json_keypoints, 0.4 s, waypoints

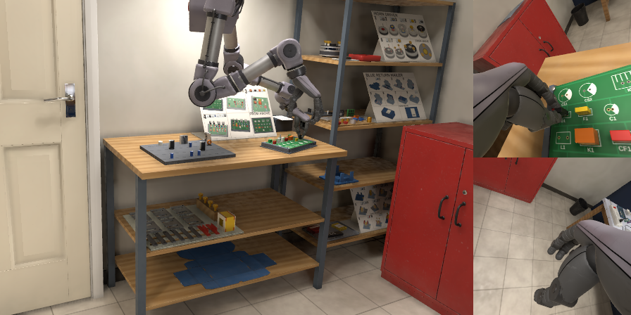R 313 -287 283, -21 -5 -98, 98 0 -21, 60, tips 15 9 125, 24 84 126, 5 84 125, -14 85 122, -36 84 110. L 437 486 49, 3 1 -100, -96 27 -3, 0, tips 15 -40 125, 21 -54 125, 5 -45 63, -12 -43 55, -28 -40 50. Base. Camera 81 -1819 564, 2 96 -27, 100 0 6
{"right": {"points": [338.2, -280.9, 400.6, 274.1, -287.3, 291.7, 352.4, -287.4, 275.1], "thumb": [15.3, 9.2, 124.6], "index": [23.9, 84.2, 125.7], "middle": [5.0, 84.2, 125.3], "ring": [-14.2, 84.8, 121.7], "little": [-35.9, 84.4, 109.5]}, "left": {"points": [432.9, 484.9, 169.2, 427.2, 488.4, 49.0, 446.4, 482.9, 49.6], "thumb": [14.7, -40.0, 124.8], "index": [21.1, -54.4, 125.2], "middle": [5.0, -44.6, 63.1], "ring": [-11.8, -42.6, 55.3], "little": [-27.8, -40.4, 50.5]}, "base": [0.0, 0.0, 0.000]}

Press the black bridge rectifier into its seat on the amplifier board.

{"right": {"points": [338.2, -280.4, 400.6, 274.1, -286.7, 291.7, 352.6, -286.8, 275.1], "thumb": [15.4, 8.8, 124.5], "index": [24.0, 84.4, 125.7], "middle": [5.0, 83.7, 125.3], "ring": [-14.6, 85.5, 121.7], "little": [-35.8, 84.3, 109.7]}, "left": {"points": [431.0, 483.9, 163.7, 425.3, 487.6, 43.5, 444.6, 482.1, 44.1], "thumb": [21.0, -61.9, 115.8], "index": [19.1, -35.1, 116.0], "middle": [5.0, -44.1, 63.2], "ring": [-11.6, -42.2, 55.6], "little": [-27.4, -39.6, 51.2]}, "base": [0.0, -0.1, 0.000]}
